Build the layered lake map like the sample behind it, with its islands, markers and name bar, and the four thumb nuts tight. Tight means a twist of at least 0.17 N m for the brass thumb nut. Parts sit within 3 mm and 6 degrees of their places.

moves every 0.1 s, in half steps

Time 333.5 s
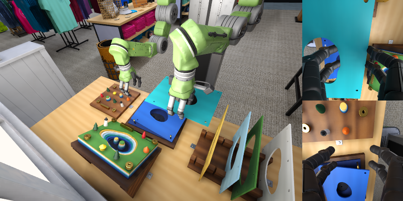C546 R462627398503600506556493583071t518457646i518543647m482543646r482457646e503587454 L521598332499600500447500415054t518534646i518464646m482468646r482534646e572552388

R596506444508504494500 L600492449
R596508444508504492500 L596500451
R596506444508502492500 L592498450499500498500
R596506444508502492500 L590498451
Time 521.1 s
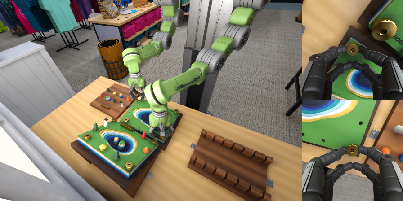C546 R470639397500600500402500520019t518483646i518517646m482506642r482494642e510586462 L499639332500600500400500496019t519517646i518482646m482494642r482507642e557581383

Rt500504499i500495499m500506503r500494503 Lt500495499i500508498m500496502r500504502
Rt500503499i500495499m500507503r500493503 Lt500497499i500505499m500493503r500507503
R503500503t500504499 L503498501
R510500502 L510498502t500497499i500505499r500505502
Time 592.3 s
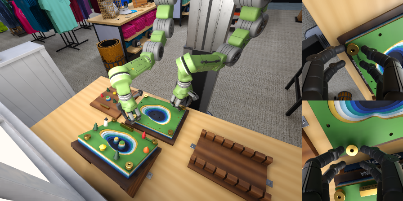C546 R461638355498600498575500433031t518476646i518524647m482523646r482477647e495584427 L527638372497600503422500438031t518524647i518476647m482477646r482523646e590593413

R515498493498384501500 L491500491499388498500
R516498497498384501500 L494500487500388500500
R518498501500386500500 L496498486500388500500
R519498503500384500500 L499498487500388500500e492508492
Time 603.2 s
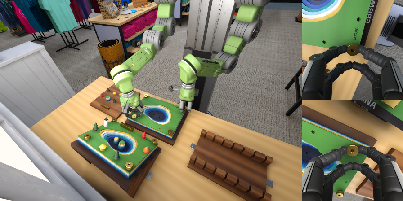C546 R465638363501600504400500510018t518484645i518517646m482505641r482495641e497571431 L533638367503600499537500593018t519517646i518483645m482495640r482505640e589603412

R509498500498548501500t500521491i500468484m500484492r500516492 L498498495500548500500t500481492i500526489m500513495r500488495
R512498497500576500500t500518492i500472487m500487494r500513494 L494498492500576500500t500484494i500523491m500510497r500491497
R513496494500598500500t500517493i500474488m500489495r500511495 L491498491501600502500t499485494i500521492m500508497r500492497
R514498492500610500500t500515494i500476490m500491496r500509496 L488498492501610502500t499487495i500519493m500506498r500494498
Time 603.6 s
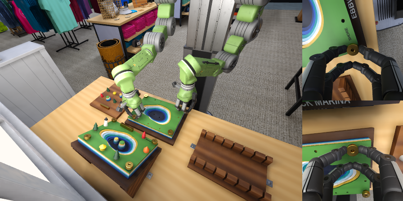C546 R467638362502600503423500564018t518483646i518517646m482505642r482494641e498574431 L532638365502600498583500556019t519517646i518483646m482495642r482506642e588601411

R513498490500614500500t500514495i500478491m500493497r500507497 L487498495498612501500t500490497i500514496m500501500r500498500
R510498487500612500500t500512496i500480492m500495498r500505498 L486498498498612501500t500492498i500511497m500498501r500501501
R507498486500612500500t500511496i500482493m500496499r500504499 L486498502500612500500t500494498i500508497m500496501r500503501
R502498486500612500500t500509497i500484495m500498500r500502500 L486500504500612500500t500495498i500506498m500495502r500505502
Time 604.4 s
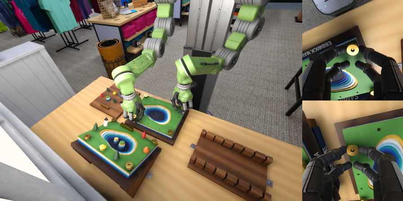C546 R467638356502600497571500570020t519482647i518518647m482510644r482490644e497581428 L526638367497600498549500413021t519518647i518481647m482486645r482514645e588597411

R490500491500612500500t500503499i500495498m500506502r500494502 L497500517500612500500i500503499m500497501
R487498495500612500500t500502499i500496498 L498498516500612500500t500497499i500505498m500499500r500500501
R486498498500612500500i500496499 L503498516499612503500t500494498i500509497m500504498r500496498
R486498502500612500500t500506498i500491498m500497499r500503499 L505500517499612503500t500492497i500512496m500507497r500493497
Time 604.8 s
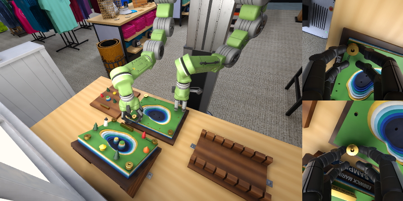C546 R464638354500600497600500496021t518481647i518518647m482514646r482485645e496583427 L525638370496600501468500405020t519518647i518482647m482487645r482513645e589594412

R487498506498612501500t500510497i500486496m500491497r500509497 L509500516500612500500
R488500508498612501500t500513495i500482493m500487495r500513495 L512498512500612500500
R489500509500612500500t500512496i500485494m500492496r500508496 L514498511500612500500t499493498i500511497r500499500
R490498513499612498500t500509497i500489496m500500499r500501500 L515498509498612501500i500510497m500500501
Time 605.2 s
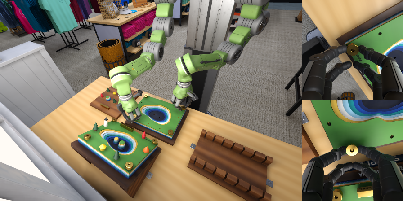C546 R461638356497600498564500423019t518482647i518517647m482506643r482493642e495585427 L528638373499600503409500459020t519518647i518482647m482491643r482509643e591590414

R494498516500612500500t500507498i500492497m500504501r500496501 L516500506500612500500t500494499i500509497m500499501r500501501
R497500517500612500500t500505498i500494498m500505502r500495502 L517500503500612500500t500495499i500508497m500498501r500502501
R499498518500612500500t500504498i500495498m500506502r500494502 L517498499501612502500t500496499i500506498m500497501r500504502
R504498518500612500500t501504499i500496499r500495502 L517500495501612502500t500497499i500505498m500496501r500504501
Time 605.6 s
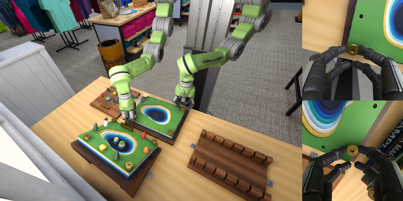C546 R460638359496600500488500401020t518482646i518518647m482512644r482488644e495587428 L531638372501600504408499539020t519518647i518482647m482489644r482511645e592586415

R507500516500614500500t501506498i500492497m500500501r500499500 L515500493500612500500t500498499m500496501r500504501
R508500514500614500500t501509497i500487495m500494498r500506498 L514500492498612501500i500504499m500496501r500503501
R512498512500608500500t500512496i499483494m500490496r500510496 L510498489498608501500i500503499r500503501e500496500
R511498510500588500500i500484494r500508497e501504502 L507498490500590500500t500497499i500505498m500499500r500501500e497504497
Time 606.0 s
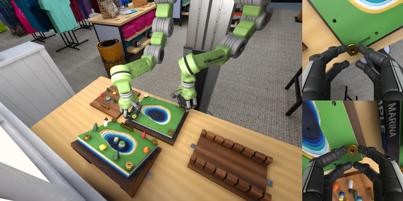C546 R462639362498600503420500440019t518483646i518518646m482507643r482493643e496590429 L533638370503600501464500593021t519518647i518481647m482485645r482515646e593583415

R510498507500564500500t500510497i500486495m500497499r500503499e501498502 L505500491500566500500t500495498i500508497m500503499r500497499e496500495
R506498504500536500500t500507498i500489497m500502501r500498501e498496501 L503500497500536500500t500493498i500511497m500506498r500494498e497494497
Rt500505498i500492498m500504502r500496502 Lt500491497i500512496m500508497r500492497
Rt500504498i500494498m500506502r500494502 L501498502i500513496
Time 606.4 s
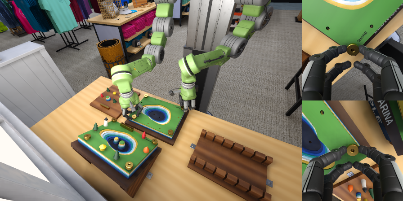C546 R463638363498600503409500460020t518482647i518518647m482509644r482491644e496590429 L534638369504600501486500599020t519518647i518482646m482491643r482509643e593582415

Rt500503499i499495498m500506502r500494502 Lt499493498i500511497m500502500r500498500
Rt500502499i500496499m500503501r500497501 Lt500496499i500507498m500499501r500501501
Rt500501500i500499500m500499500r500501500 Lt500498499i500502499
Rt500499500i500501500m500497499r500503499 Lt501500500i500499500m500499500r500501500
Ri500501500m500498499r500502499 Lt500501500i500499500m500498500r500502500
Rt500498500i500502500m500500499r500500499 Lt500502500i500498500m500497500r500503500
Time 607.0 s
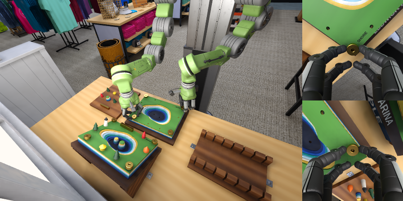C546 R463638363498600503409500459023t518481647i518520647m482510644r482489644e496590429 L534638369504600501486500599023t519519647i518480647m482491644r482510644e593582415

Rt500498500i500502500m500502500r500498500 Lt500503500i500498500m500497500r500503500
Rt500495500i500505500m500508501r500492501 Lt500505500i500495500m500492501r500508501
Rt500497500i500503500m500510502r500491502 Lt500503500i500497500m500491502r500509502
Rm500509502r500491502 Lm500491502r500509502
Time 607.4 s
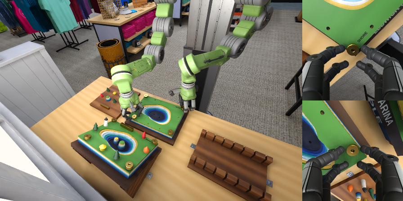C546 R463638363498600503409500459031t518476647i518524647m482518645r482482645e496590429 L533638369504600501486500599031t519524647i518477647m482483645r482517645e593582415

Rm500506502 Lm500493502r500507502
Rm500504501r500496501 Lt499500499
Lm500497501
hold
Lr500501500
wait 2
R501498502500496500500 L501498502500496500500
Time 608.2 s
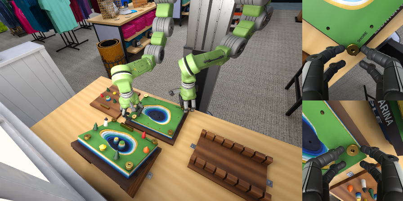C546 R463638363498600503409500459031t518476647i518524647m482523647r482477647e496590429 L533638369504600501486500599031t518523646i518477647m482477647r482523647e593582415

R497498499500476500500 L500498504500478500500
R497498497500452500500 L500498509500454500500
R493498494500424500500 L497500512500424500500
R491498491500402500500 L493498514500400500500
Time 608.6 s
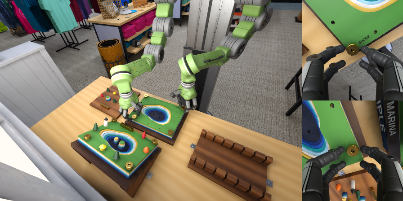C546 R462638362498600503428500431031t518476647i518524647m482523647r482477647e496589429 L533638371503600502454500589031t518523646i518477647m482477647r482523647e593584415

R492498488498392501500 L490498513500390500500
R494498487498388501500 L490498511500388500500
R499498487500388500500 L488498508500388500500
R501498487500386500500 L485498507500388500500
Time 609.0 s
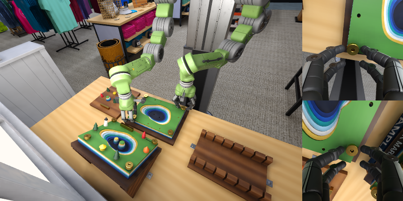C546 R460638359496600500500500400031t518476647i518524647m482523647r482477647e495587428 L531638373501600504404500527031t518523646i518477647m482477647r482523647e592589415

R505498487500388500500 L486498502500388500500
R508498488500388500500 L486500498500388500500
R512496488500388500500 L487500495500388500500
R514498492500388500500 L488498492500388500500
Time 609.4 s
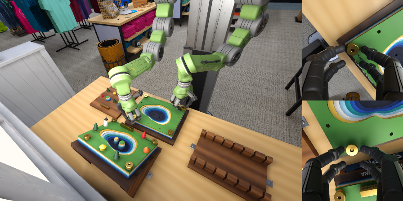C546 R462638355498600498574500433031t518476647i518524647m482523647r482477647e495585427 L527638372498600503415500447031t518523646i518477647m482477647r482523647e590593413

R515498495498388501500 L490498491502388499500
R516498497498388501500 L492498488502388499500
R516498502500388500500 L496498486500388500500
R517498503500388500500 L499500487500388500500
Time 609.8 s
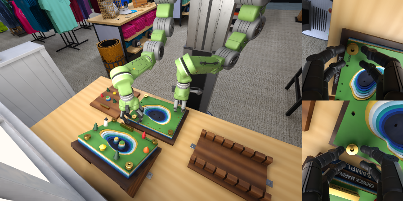C546 R465638354501600496600500509031t518476647i518524647m482523647r482477647e496583427 L525638369496600501481500402031t518523646i518477647m482477647r482523647e588597412

R517500508500388500500 L502500486500388500500
R516500511501388502500 L505498487499388498500
R512498512500388500500 L508498488499388498500
R511498515500388500500 L510498489500388500500
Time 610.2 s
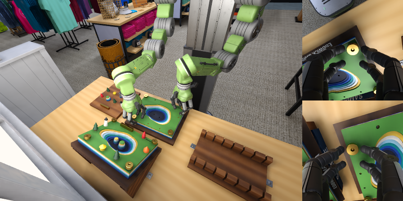C546 R468638356503600498560500580031t518476647i518524647m482523647r482477647e497581428 L526638366497600498560500420031t518523646i518477647m482477647r482523647e587600411

R507498516500388500500 L514500492500388500500
R505498517500386500500 L515500495500388500500
R501500517500388500500 L516500497500388500500
R497500517500390500500 L517500499502388499500
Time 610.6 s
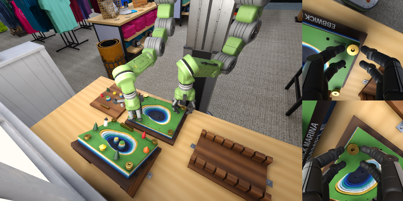C546 R469638359503600501482500598031t518476647i518524647m482523647r482477647e498579430 L529638365499600496600500490031t518523646i518477647m482477647r482523647e587603410

R494498516500388500500 L517498503500390500500
R491498515498388501500 L515500509500390500500
R490500513500388500500 L514500511500388500500
R489500509500392500500t500503500i500496499m500497500r500503500 L512498512500392500500t500498500i500503500m500503500r500497500
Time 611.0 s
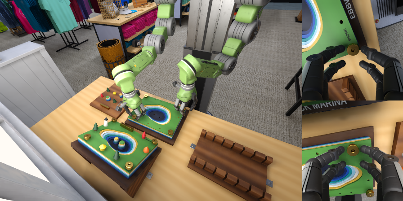C546 R467638362502600503416500554031t518476647i518524647m482523647r482477647e498576431 L532638366502600497575500567031t518523646i518477647m482477647r482523647e588604411

R490498507500412500500t500505500i500494499m500495500r500505500 L509500511500412500500t500496500i500505500m500505500r500495500
R492498506500436500500t500505500 L506500508502436499500i500505500m500505500r500495500
R495498502500464500500t500501500i500498500m500499500r500502500 L502498505500466500500t500496500i500504500m500504500r500496500
Rt500508497i500488496m500489496r500511496 L502500504500488500500t500497499i500506498m500505498r500495498
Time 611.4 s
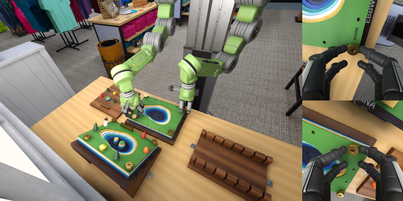C546 R465638363501600504400500507023t518481647i518520647m482519647r482481647e497574431 L533638367503600499534500594023t518520646i518481647m482482647r482518647e589602412

Rt500516493i500476490m500477490r500523490 Lt500485494i500523490m500522490r500478490
R503500501498504501500t500522489i500469483m500470484r500529484 L501500502500504500500t500474487i500538478m500536479r500464479
R504498500498524501500t500520490i500471485m500480489r500520489 L500498500500524500500t500473486i500539477m500533480r500467480
R509498500500548500500t500519492i500472487m500486493r500514493 L498498496500548500500t500475488i500536480m500523487r500477487
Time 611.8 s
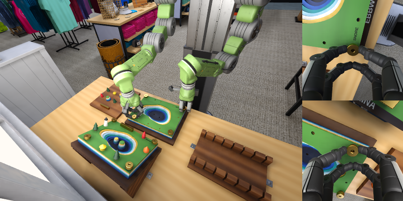C546 R465639363501600503401500513018t518483645i518517645m482505641r482495641e497575431 L533638367503600499540500592018t518517645i518483646m482495641r482505641e589602412

R513498499500578500500t501518493i500474489m500488495r500512495 L495498494500578500500t500478490i500533483m500519490r500481490
R515498495500600500500i500475489 L491498491500600500500t500481492i500529486m500516492r500484492
R514498492500610500500t500516494i500476490m500489496r500511496 L490498491499610503500t500483493i500526488m500513494r500487494
R513498490500610500500t500514495i500479492m500492497r500508497 L487498495499610503500t500485494i500523490m500511495r500489495
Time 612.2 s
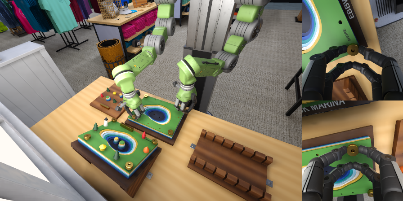C546 R467639362502600502431500572018t519483646i518518646m482506642r482495642e498578431 L531638365501600497588500547018t518517645i518483646m482495642r482506642e588601411

R510498487500612500500t500511497i500483494m500496499r500504499 L486498498500612500500t500487495i500521491m500508496r500492496
R507498486500612500500t500508498i500487496m500501500r500499500 L485498500500612500500t500488496i500519493m500507497r500493497
R504498485500614500500t500505498i500490497m500503501r500497501 L486498504500612500500t500489496i500517494m500505498r500495498
R501500487500612500500t500504499i500492498m500505502r500495502 L488498508499612503500t500490496i500516494m500504498r500496498
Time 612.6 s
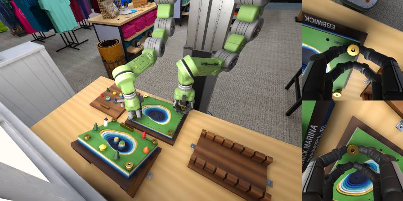C546 R468638358503600500506500600019t518483647i518518647m482508643r482493643e497581429 L528638365499600497594500467019t518518646i518483646m482494642r482506642e588598411

R498500486498612501500t500503499i500494498m500505502r500495502 L489498509499614503500t500491497i500514495m500503499r500497499
R494498487498614501500t500502499i500495499m500505502r500495502 L490498511500614500500t500492498i500512496m500501500r500499500
R492498488499614498500i500496499m500504501r500495501 L493498514500612500500t500493498m500501500
R490500491499612498500t500502499m500504501r500496501 L496498515500612500500i500510496m500499500r500501500
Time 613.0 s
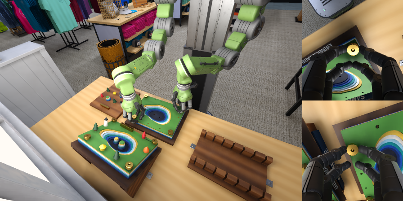C546 R467638355502600497578500563021t518482647i518519647m482513645r482487645e497583427 L525638367497600499539500408020t518518646i518483647m482493643r482507643e588596411

R487500495500612500500i500497499 L498498516498612501500t500495498i500508497m500497501r500503501
R486500498500612500500t500505498i500493497m500498499r500502499 L501498517499612503500t500497499i500506498m500496502r500504502
R486498502500612500500t500509497i500488496m500492497r500508497 L505498517501612502500t500498499i500505498m500495502r500505502
R486498504500614500500t500511496i500485495m500489496r500511496 L509498516500612500500
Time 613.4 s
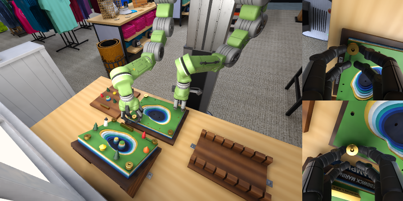C546 R464639354500600497599500486020t518482647i518518646m482513645r482488645e496585427 L525638370496600502459500409021t518519646i518482647m482490645r482511645e589593413

R488500508500614500500t500513495i500483493m500489495r500512495 L510498513500614500500
R490498511500612500500t500512496i500485495m500494498r500506498 L514498511500612500500t500495498i500509497m500503499r500497499
R490498513500612500500t500510497i500489496m500499500r500501500 L515498509498612501500t500492497i500515495m500508497r500492497
R493498514500612500500t500508497i500492497m500502501r500498501 L516498506499612503500t500489496i500518493m500511495r500489495
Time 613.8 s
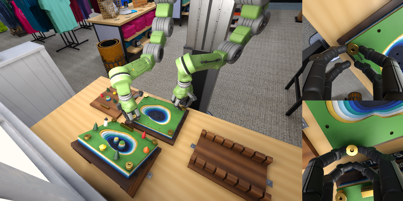C546 R461639356497600498556500417019t518482647i518517646m482507643r482494643e495587427 L528638373499600503405500469020t519518646i518482647m482491644r482510644e591589414

R497498517500612500500t500506498i500494498m500504502r500496502 L516498502500612500500m500508496
R501498517500612500500t500505499i500496499m500505502r500495502 L517498499500612500500t500492498i500515495m500503499r500497499
R503500516500612500500t501504499i500496499m500506502r500494502 L515498495500612500500t500493498i500513496m500501500r500499500
R505500517500614500500t501504499i500497499r500495501 L515498493498614501500t500494498i500511496m500499500r500501500
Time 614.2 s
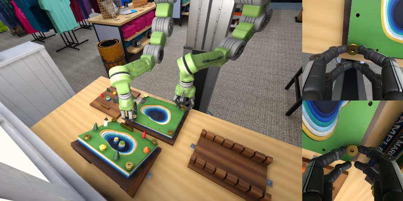C546 R460639360497600501477500403021t518481647i518518647m482512645r482489645e495589428 L531638372502600503413500549020t519517646i518482647m482494643r482507643e593584415

R509498516500612500500t501503499i500498499m500504501r500496501 L513498490498612501500t500496498i500509497m500497501r500503501
R512498512500608500500i500497499 L510498489500608500500t500497499i501507498m500496502r500504502
R510500509500590500500t500506498i500493498m500498499r500502499 L507498490500590500500t500498499i501505498m500495502r500505502
R508498508500564500500t500508498i500490497m500494498r500506498 L504498494500564500500t500496499i501507498m500498501r500502501
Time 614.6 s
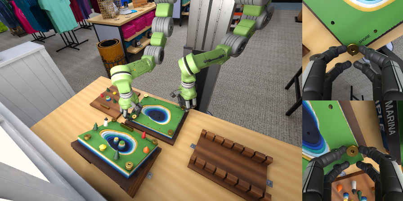C546 R462639362498600503416500445021t519482647i518518647m482515645r482486645e496591429 L533638370503600501471500596021t519519646i518482647m482490645r482511645e593581415

R505498506500534500500i500490497 L501498497500534500500i501507498
Rt500504498i500493498m500499500r500501500 Lt500494498i501510497m500503499r500497499
R499498503500502500500i500494498m500503501r500497501e501486502 Li501510497e500516500
Li501509497e499518498
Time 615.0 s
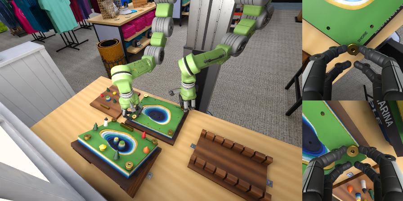C546 R463639362499600503409500459020t519482647i518518647m482511644r482489644e496590429 L534638369504600501485500599020t519518646i518482647m482491644r482510644e593580415

Rt500504499 Li501508498m500500499r500501500
Lt500496499i501506498m500498501
Rt500505499i501493498m500499500r500501500 Lt500497499i501506498m500497501r500503501
R502498504i501494498 Li501506498m500497501
Rt500502499i500497499m500499500r500501500 Lt500498499i501503499m500499500r500501500
